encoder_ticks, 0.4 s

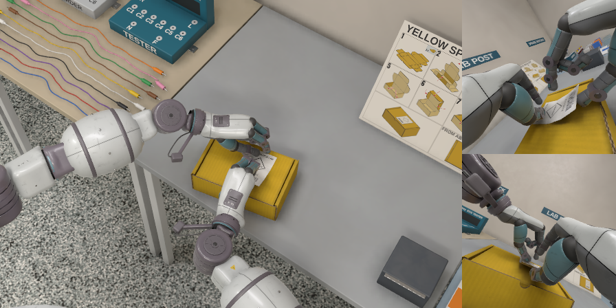R joints 71 34 -68 110 -30 -65 87, 812 -23 117, 76 8 -64, 64 -4 76, 20, tips 22 29 153, 23 84 154, 8 54 92. L joints 86 31 -65 73 119 -32 -59, 898 -17 101, 26 -52 -81, -37 73 -58, 0, tips 21 -45 152, 24 -75 155, 9 -55 93. Torso joints 451. Base. Camera 59 -357 1483, 48 24 -84, 45 -90 0
2851,2432,1273,3297,1701,1307,3035,20,22,29,153,23,84,154,8,54,92,3026,2400,1304,2878,3401,1688,1373,0,21,-45,152,24,-75,155,9,-55,93,451,0,0,2048

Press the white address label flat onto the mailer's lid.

2926,2472,1247,3303,1898,1383,2926,17,21,31,153,22,85,155,8,55,92,3021,2396,1304,2866,3401,1682,1362,39,16,-5,155,24,-75,155,8,-54,93,449,0,0,2048
